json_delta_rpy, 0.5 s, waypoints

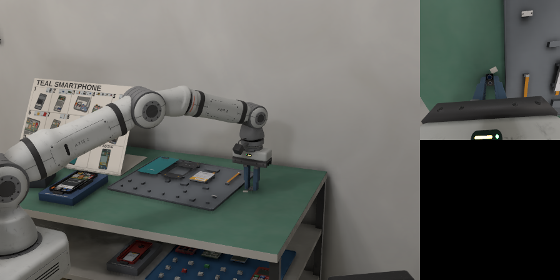R 694 -395 813, 0 0 -100, 5 100 0, 17. Base. Camera -952 -996 1539, 87 39 -31, 41 -91 -1

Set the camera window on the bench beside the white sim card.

{"arm": {"position": {"x": -5.5, "y": -2.1, "z": 29.7}, "rotation": {"roll": 0.0, "pitch": 0.0, "yaw": -12.5}}, "base": {"forward": 0.1, "left": 0.0, "turn_left": 0.0}}
